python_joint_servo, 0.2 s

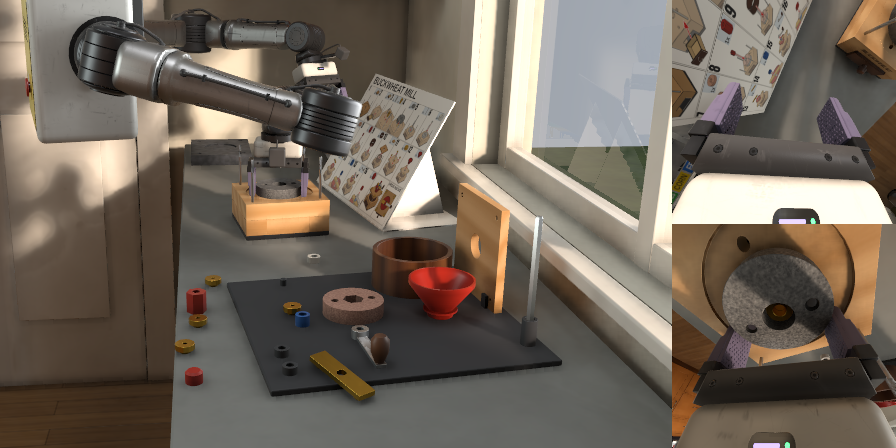R joints 75 35 -94 127 73 -87 23, 370 -100 87, 0 0 -100, 94 -35 0, 93. L joints 84 47 -85 100 98 -65 -24, 562 164 201, 12 -46 -88, -96 -26 0, 94. Torso joints 353. Base. Camera -142 -1784 563, 34 89 -30, 94 -35 2
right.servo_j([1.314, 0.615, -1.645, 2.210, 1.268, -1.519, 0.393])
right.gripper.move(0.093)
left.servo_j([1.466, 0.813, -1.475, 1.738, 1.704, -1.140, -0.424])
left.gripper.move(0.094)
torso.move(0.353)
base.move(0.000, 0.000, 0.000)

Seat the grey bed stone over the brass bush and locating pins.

right.servo_j([1.314, 0.616, -1.645, 2.209, 1.269, -1.519, 0.392])
right.gripper.move(0.094)
